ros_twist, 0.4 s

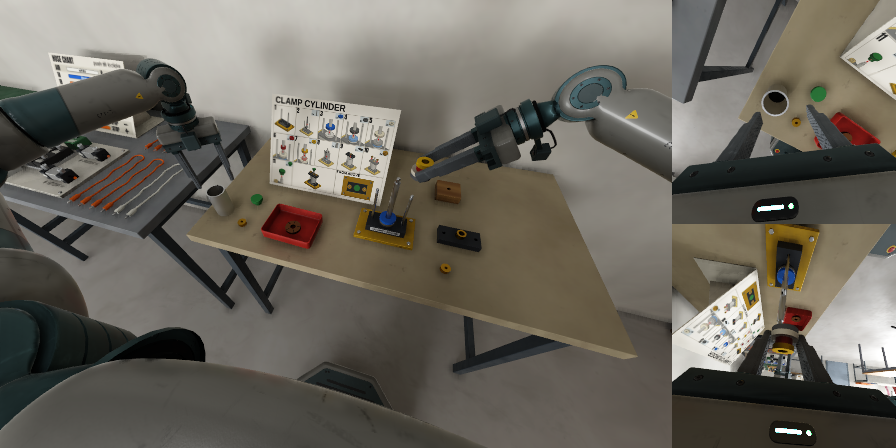R 590 -54 258, 0 74 -68, -100 1 0, 47. L 539 509 139, -1 -2 -100, 64 -77 1, 80. Base. Head 16 51. Camera 128 22 584, 60 17 -78, 27 -96 0

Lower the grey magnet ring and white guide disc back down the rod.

right_twist: {linear: {x: 0.021, y: 0.080, z: -0.050}, angular: {x: 0.00, y: 0.00, z: 0.00}}
right_gripper: {position: 0.037}
left_twist: {linear: {x: -0.003, y: 0.025, z: -0.048}, angular: {x: -0.01, y: -0.02, z: -0.03}}
left_gripper: {position: 0.080}
cmd_vel: {linear: {x: 0.000, y: 0.000}, angular: {z: 0.000}}
head: {pan: 0.00, tilt: 0.00}
